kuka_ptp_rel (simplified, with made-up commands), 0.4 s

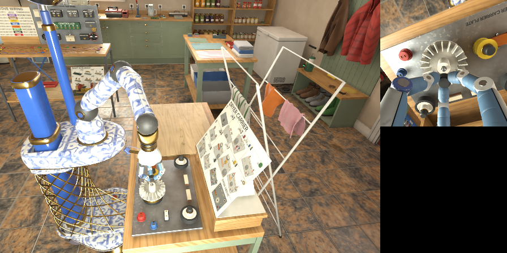R joints 21 41 -51 83 33 72 -115, 369 -415 142, 0 0 -100, 78 63 0, 16, tips 0 -15 146, 14 8 146, -15 9 145. Torso joints 528. Base. Camera 389 -1097 837, 16 82 -56, 99 -16 4

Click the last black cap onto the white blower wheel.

PTP_REL {A1 -2.31, A2 1.75, A3 -0.85, A4 1.06, A5 -2.18, A6 -2.41, A7 1.90}
GRIP(1.5)
